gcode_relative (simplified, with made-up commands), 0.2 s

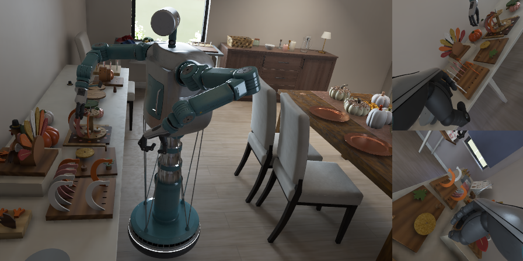R 478 -100 224, 16 -6 -99, 34 94 0, 13, tips 15 33 124, 24 61 125, 6 61 125. L 318 453 282, 0 0 -100, -82 57 0, 20, tips 17 -22 106, 17 -71 108, 6 -44 74. Base. Camera 755 1417 907, -49 -76 -43, -86 49 11

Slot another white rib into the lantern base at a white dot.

T1 G91 G1 X0.0 Y0.1 Z-2.2
T1 M100 (index) -1.0 0.0 0.0
T2 G91 G1 X0.0 Y0.0 Z0.0 A0.0 B0.0 C0.0 S19.8
